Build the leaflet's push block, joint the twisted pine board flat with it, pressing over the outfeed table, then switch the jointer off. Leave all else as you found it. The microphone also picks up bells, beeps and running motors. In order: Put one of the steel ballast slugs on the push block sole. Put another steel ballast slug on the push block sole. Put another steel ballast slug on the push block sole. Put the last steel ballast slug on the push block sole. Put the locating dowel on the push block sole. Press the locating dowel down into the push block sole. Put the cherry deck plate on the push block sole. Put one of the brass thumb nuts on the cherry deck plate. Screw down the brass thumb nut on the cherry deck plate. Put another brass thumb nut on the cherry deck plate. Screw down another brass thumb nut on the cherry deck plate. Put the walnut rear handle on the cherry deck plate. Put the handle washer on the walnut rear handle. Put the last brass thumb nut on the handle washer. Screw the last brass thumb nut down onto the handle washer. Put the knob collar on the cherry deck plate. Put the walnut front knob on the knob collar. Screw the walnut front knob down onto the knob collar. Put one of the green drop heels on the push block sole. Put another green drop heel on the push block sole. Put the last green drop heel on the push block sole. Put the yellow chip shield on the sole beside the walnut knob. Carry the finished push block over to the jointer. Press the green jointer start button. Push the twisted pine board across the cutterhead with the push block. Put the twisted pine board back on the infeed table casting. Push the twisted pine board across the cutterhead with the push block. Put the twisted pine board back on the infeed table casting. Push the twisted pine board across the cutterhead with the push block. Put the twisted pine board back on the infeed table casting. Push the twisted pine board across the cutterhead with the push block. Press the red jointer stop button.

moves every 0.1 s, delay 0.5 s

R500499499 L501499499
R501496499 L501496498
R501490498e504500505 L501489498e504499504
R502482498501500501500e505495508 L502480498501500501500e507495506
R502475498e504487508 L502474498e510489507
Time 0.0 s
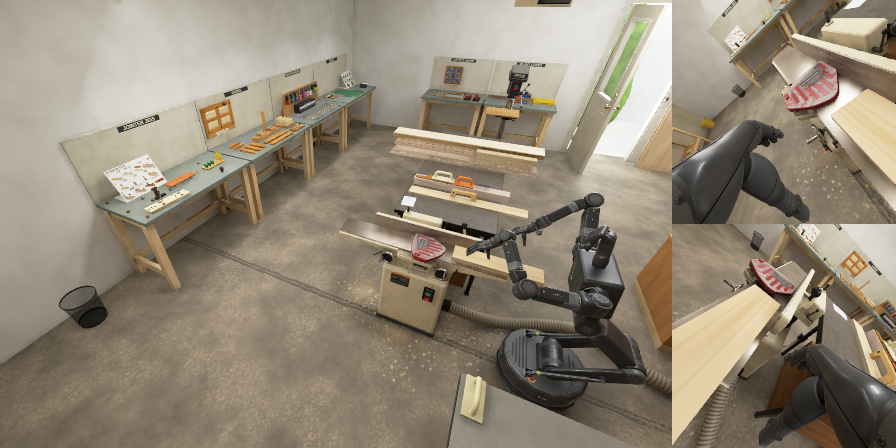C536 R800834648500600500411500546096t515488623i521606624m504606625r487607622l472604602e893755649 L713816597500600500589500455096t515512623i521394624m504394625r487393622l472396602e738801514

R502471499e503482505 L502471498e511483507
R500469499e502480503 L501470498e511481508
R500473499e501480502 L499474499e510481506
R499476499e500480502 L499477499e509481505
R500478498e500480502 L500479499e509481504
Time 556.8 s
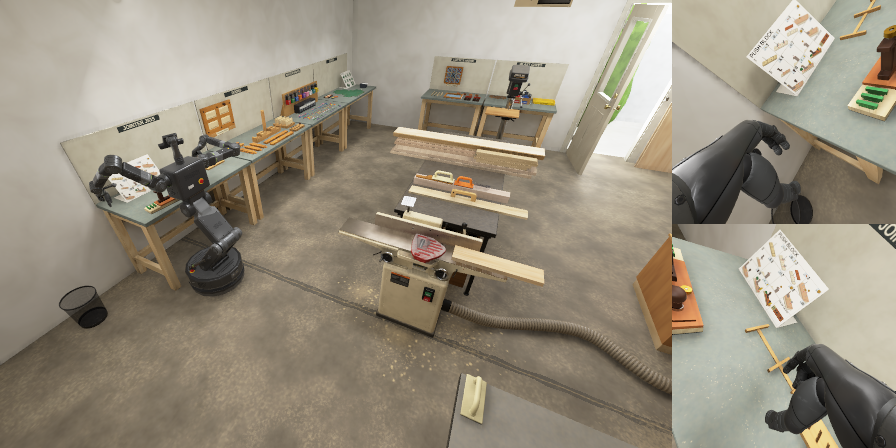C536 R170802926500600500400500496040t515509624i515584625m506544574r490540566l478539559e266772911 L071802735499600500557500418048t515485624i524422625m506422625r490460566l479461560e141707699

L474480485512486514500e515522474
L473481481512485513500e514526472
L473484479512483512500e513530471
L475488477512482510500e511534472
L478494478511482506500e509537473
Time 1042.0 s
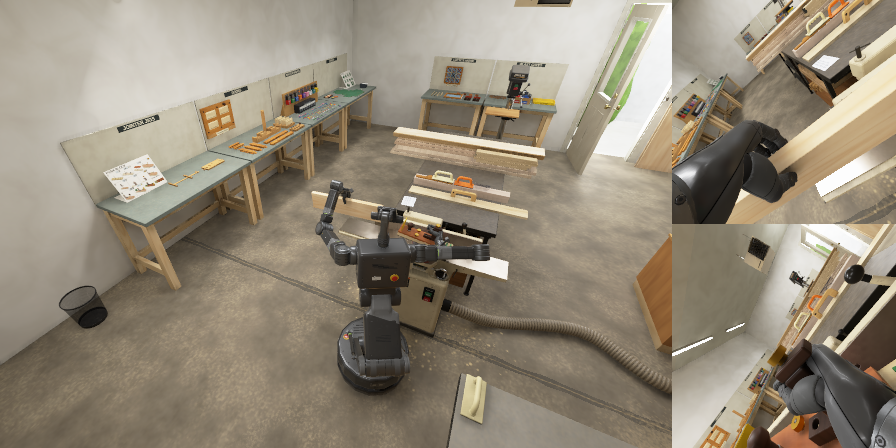C536 R657817673433478571574495567000t514549620i522549625m505546623r487547622l471546608e697785568 L514794722504600508454508411023t517471624i524433625m506433624r489434621l474433609e475804649

hold
hold
hold
hold
hold
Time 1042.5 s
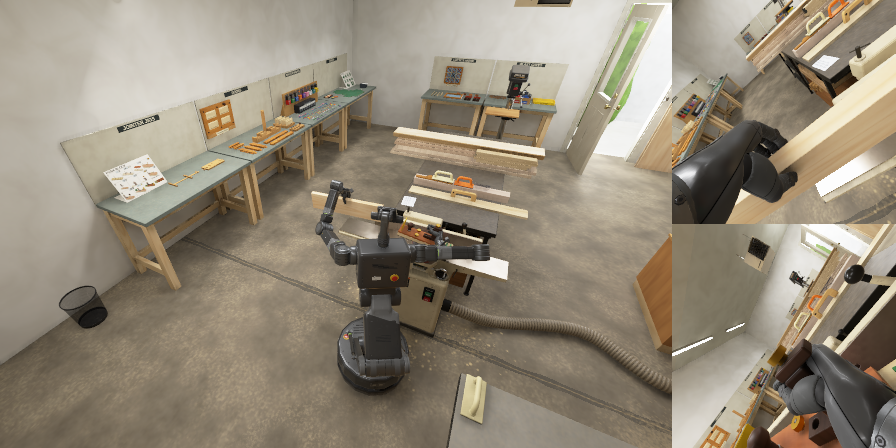C536 R657817673433478571574495567000t514549620i522549625m505546623r487547622l471546608e697785568 L514794722504600508454508411023t517471624i524433625m506433624r489434621l474433609e475804649

hold
hold
Lm500510497r500509497l501501500
hold
hold
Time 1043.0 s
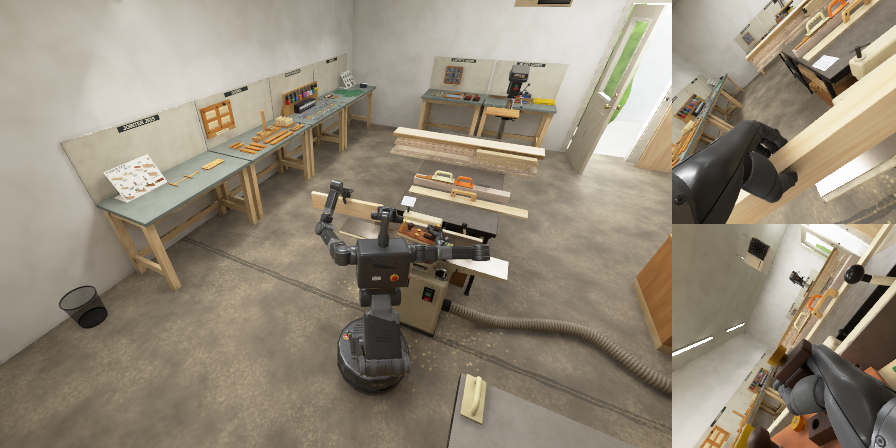C536 R657817673433478571574495567000t514549620i522549625m505546623r487547622l471546608e697785568 L514794722504600508454508411023t517471624i524433625m506433624r489434621l474433609e475804649

hold
hold
Re500505497
Re500508494
Re500509493
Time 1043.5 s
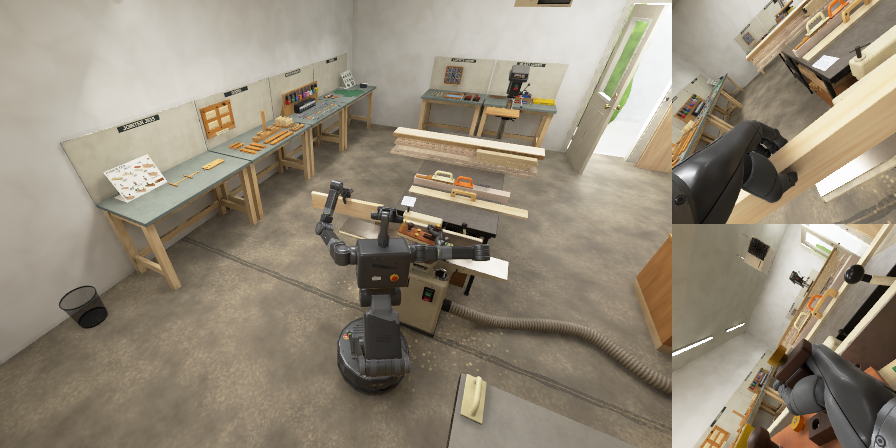C536 R657817673433478571574495567000t514549620i522549625m505546623r487547622l471546608e697785568 L514794722504600508454508411023t517471624i524433625m506433625r489434621l475433609e475804649

Re499510494
Re499511493
Re499511493
Re499511492
Re499511492 L499495497
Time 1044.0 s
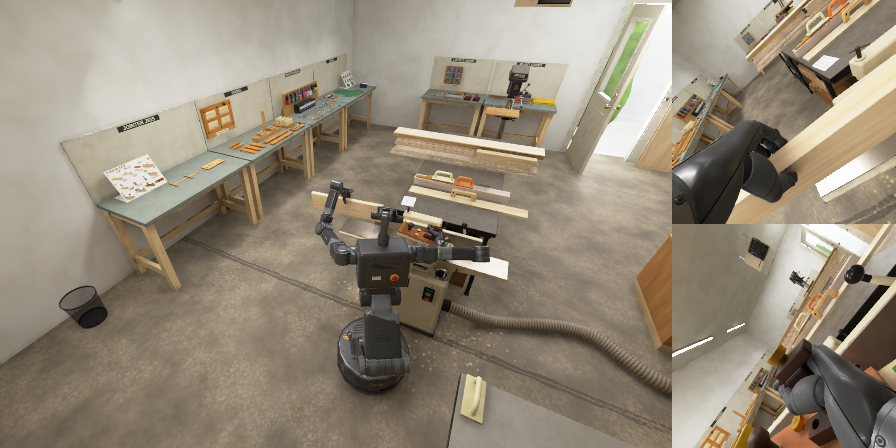C536 R657817673433478571574495567000t514549620i522549625m505546623r487547622l471546608e697787566 L514794722504600508454508411023t517471624i524433625m506433625r489434621l475433609e475804649

Re498513493
Re498514492
Re498514492
hold
hold
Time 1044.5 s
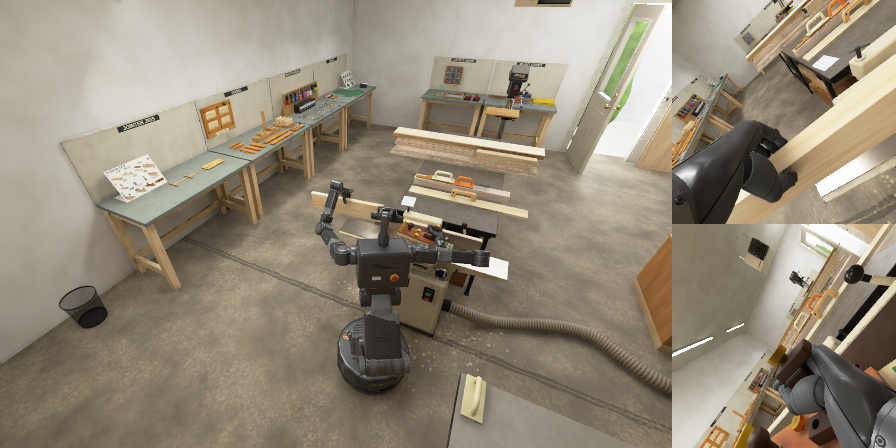C536 R657817673433478571574495567000t514549620i522549625m505546623r487547622l471546608e696791563 L514794722504600508454508411023t517471624i524433625m506433625r489434621l475433609e475804649

hold
Lt505454474m500509496r501510496
hold
hold
Lm499509497r500508497
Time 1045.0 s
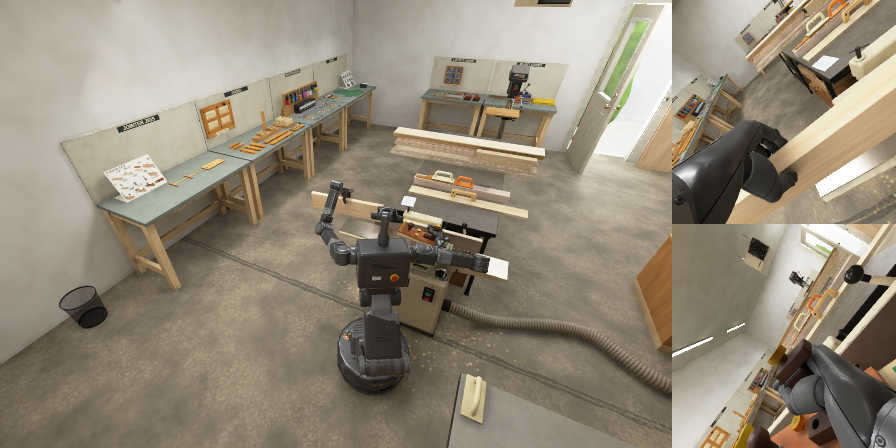C536 R657817673433478571574495567000t514549620i522549625m505546623r487547622l471546608e695797558 L514794721504600508454508411023t517471624i524433625m506433625r489434621l475433609e475804649

hold
hold
hold
hold
hold
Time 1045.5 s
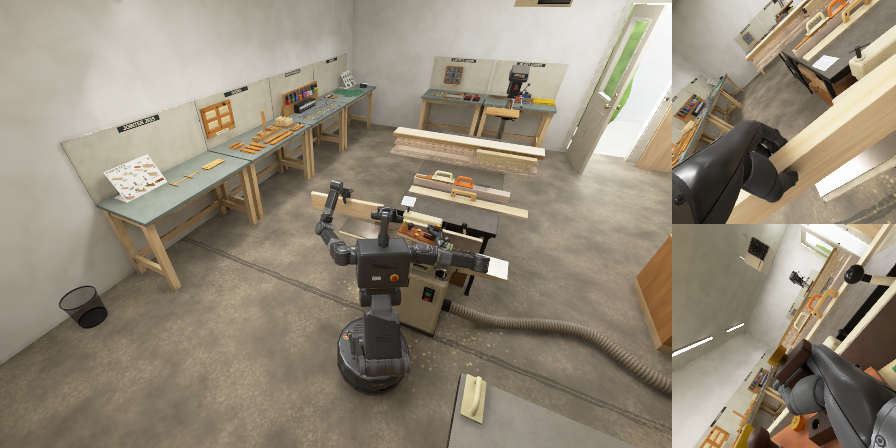C536 R657817673433478571574495567000t514549620i522549625m505546623r487547622l471546608e695797558 L514794721504600508454508411023t518471624i524433625m506433624r490434620l475434609e475804649

hold
hold
hold
hold
hold
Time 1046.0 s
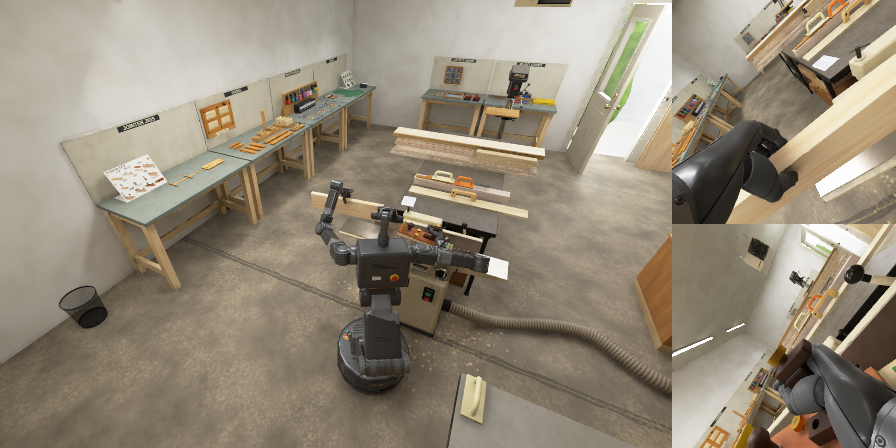C536 R657817673433478571574495567000t514549620i522549625m505546623r487547622l471546608e695797558 L514794721504600508454508411023t518471624i524433625m505433624r490434620l475434609e475804649

R490495505
R480495512500500500500e504495529
R466494522e507494549
R457496528500500499500e505497561
R451497532499500499500
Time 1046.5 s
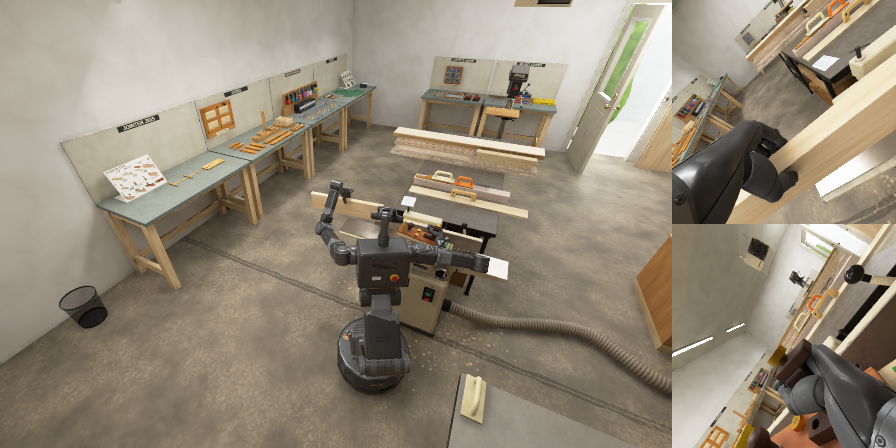C536 R657817673433478571574495567000t514549620i522549625m505546623r487547622l471546608e695797558 L514794721504600508454508411023t518471624i524433625m505433624r490434620l475434609e475804649

R450496532499500499500
R451493531500500499500t509539471l502501500 Lt503454474i496529487l499501499
R453494531500501499500
R454495531499501499500 Li498528488m501509497
R453494530499500499500 Li503525490m501510496l498500500
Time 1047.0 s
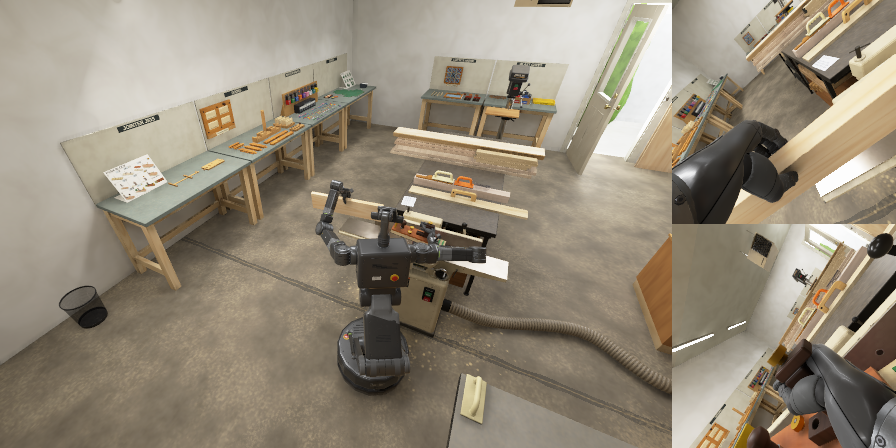C536 R644818683432480571573493568000t514549620i522549625m505546623r487547622l471546608e697795575 L514794721504600508454508411023t518471624i524433625m505433624r490434620l475434609e475804649

R453495530499500498500
R453494530500500498500e467500552
R455494530500500499500e463500549 Lt500456475i502529488l500499501
R458496528500500499500e464500542
R469506519e471506530 Li504528489
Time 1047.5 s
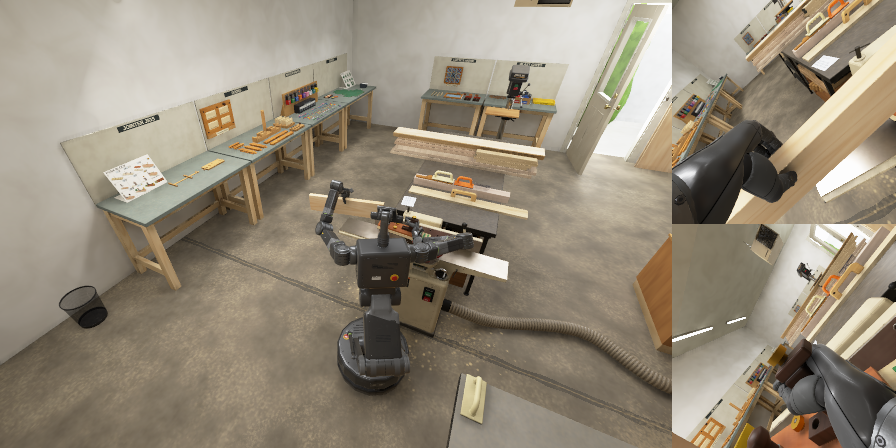C536 R620818700432484571573491568000t514549620i522549625m505547623r487547622l471547608e691797607 L514794722504600508454508411023t517470623i516432625m505433625r489436620l474435608e475804649

R482516510e479511519 Li505527490r500506498
R494524503e487515510
R499528499e489516507 Lt499456475i501529488
R501525498
R500521498499500500500
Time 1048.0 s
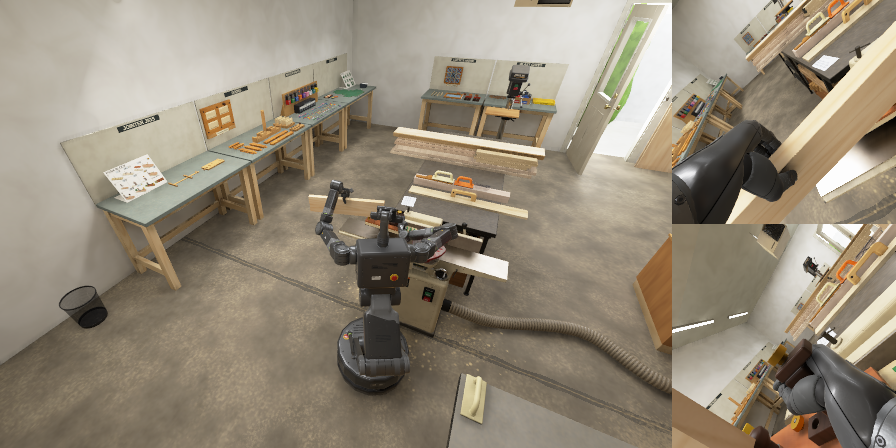C536 R598819716431487571572488568000t514549620i522549625m505546623r487547622l471547608e676798632 L514794722504600508454508411022t517470623i515432625m504433624r489436620l473434609e475804649

R500511499
R499507498500500499500t506531480i496478488m500491495
R499502498t502511495i499492497m500497499l501500500
Rt500499500i500501500m500501500l500501500
Rr500502500l499501500
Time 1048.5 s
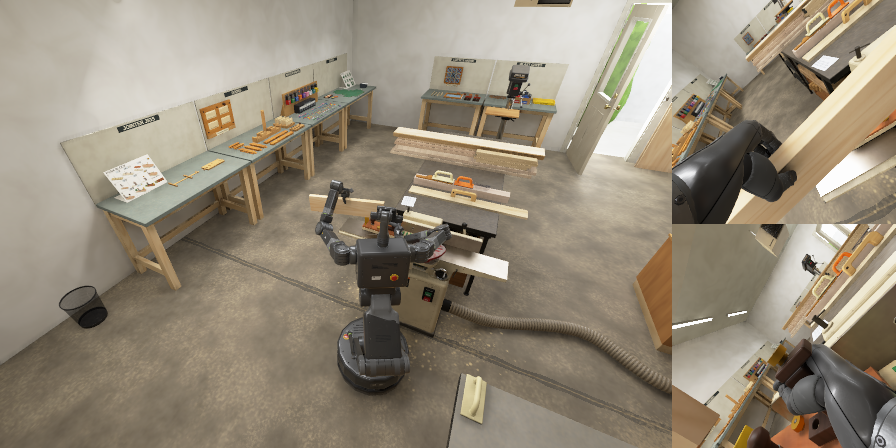C536 R595833718431487571572488568000t514549620i522549625m505546623r487547622l471547608e669805638 L514794722504600507454508412022t516470623i515432625m504433625r489436620l473434609e475804649

Rt499499500i499500499m500503500r500503500l499502500
R499501497t499498500i499500499m500503500r500504500l500503500
Rt499492501i500506499m500509501r500507500l500509501
Rt499480503i499515499m500512501r500511500l502520501 Lt500457475r500506498
Rt500468504i499522498m499517502r500515500l504524500
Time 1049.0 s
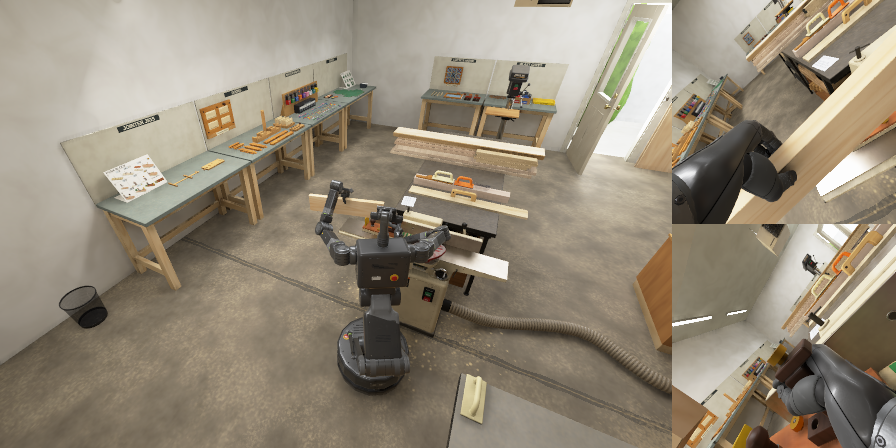C536 R595836718431489571572487568000t515547620i523551626m505547623r487547622l471547608e668807638 L514794721504600508454509411023t516470623i515432625m504433625r489435620l473434609e475804649

Rt500471503i498524498m500521501r500517500l508524498
Rt500479502i499518501m500523502r500518500l502520499
Rt500487501i499512502m500520501r500519500l500515500
Rt500494501l498508501
Ri500501500r500508500
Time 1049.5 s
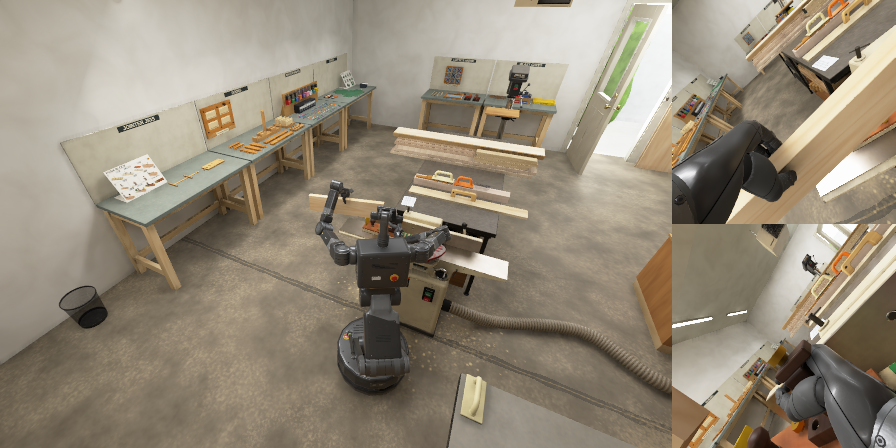C536 R596836718431488571572487568009t515535622i522562625m505557624r487558621l470562609e668807638 L514794721504600508454509411023t516470623i516432625m505433625r489435620l473434609e475804649

hold
hold
Lt501457476i504530488r500507498
R502503495496501499500
R506503491491502499500
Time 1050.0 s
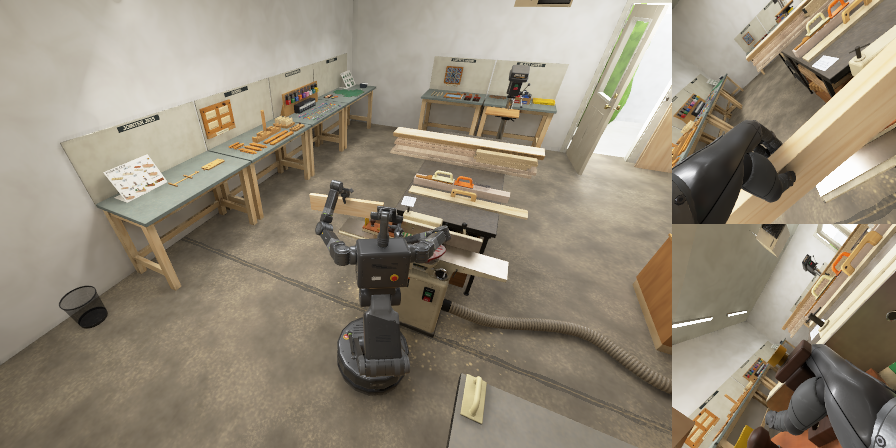C536 R596836718431488571572487568063t515508624i521586626m504585625r487584622l473589609e668807638 L514794721504600508454509411023t514470623i516432625m505432625r489434620l473434609e475804649

R513502487487503498500 Lt503455475i493525489l499500500
R518501483485504498500e518484486 Lt507453474i491519492m499508497r500509497l499505499
R520499479488503498500e520484483 Lt513451474l499506499
R522496475493502499500e522488479
R524491473 Lt514452474i497521491m500509497r500509497l501506499
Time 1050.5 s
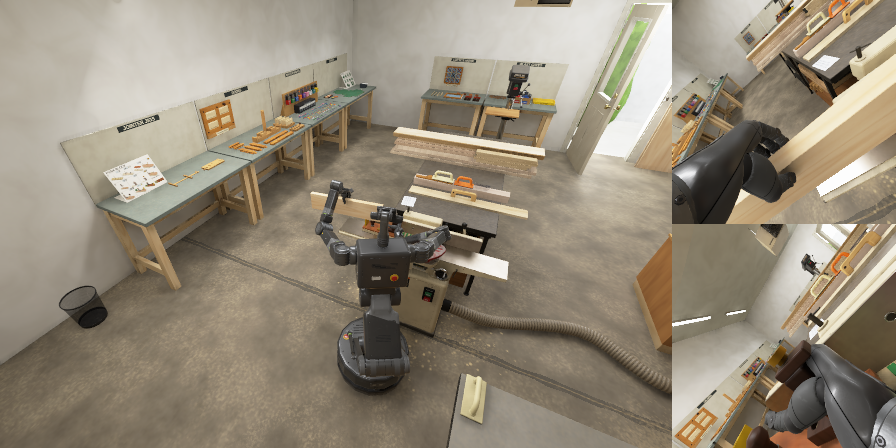C536 R596836717431490572573489568063t515508625i521585625m504586625r487586622l473588609e668807638 L514794721504600508455509411023t513472624i529434625m506433625r489433621l473432609e475804649

R526484471499500500500t500502500i500498500m500497500r500498500l500498500 Lt511454474i497525489m500510496l501502500
R529477470t500504500i500497500m500499500l500497500 Li497529488l501499500
R533474470500500499500t501517499i500490500m500495500
R540478471499502499500t500500499i500499500m500499500
R546483472498503499500t500498500i500502500 L500495498l500501500
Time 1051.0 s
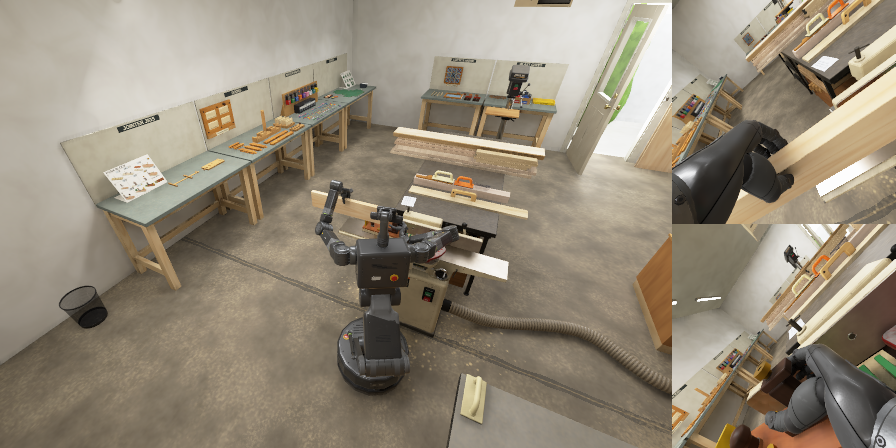C536 R605837708435505576576499565063t515508625i521585625m504586625r487586622l473588609e677801630 L514794721504600507454509412023t512471624i523433625m505433625r488433620l471433609e475804649

R551486472498503498500 L503495498501499500500
R551487472498503498500 L507494497501498500500
R550488473498503498500t500499500 L516493496501496499500
R550488473498503498500e499505426 L523489494502494499500
R551488473498503498500 L530488493502492499500
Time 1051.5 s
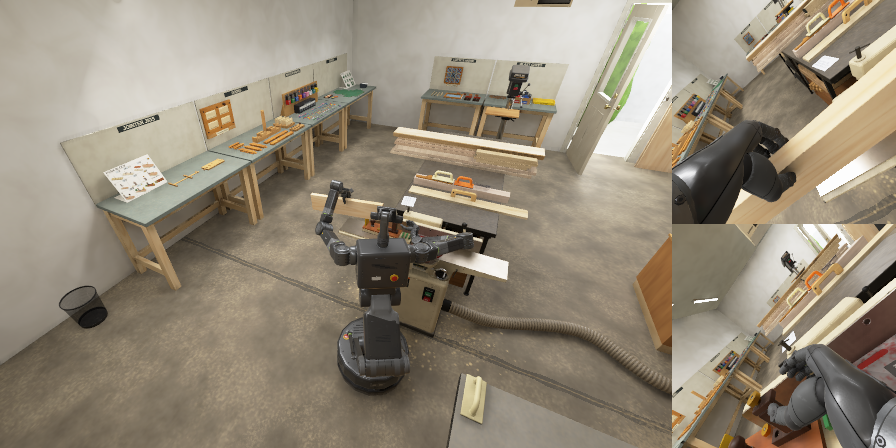C536 R622827694436507577577500564050t515515624i521580625m504582625r487584622l473585609e692796607 L514794721504600508454509411023t514471624i526432625m505433625r488433620l473432609e475804649

R551488473499503499500e488497438 L532488492502491499500
R551488472498503498500e486483445 L532491493502491499500t508455474i494529487l501502500
R550488472498503498500e484478454 L527492494502493499500
R548487473498503498500e483480460 L518493496502495500500e509496502
R548488475498503498500 L511493497501496500500i505527489l499500500e503494501
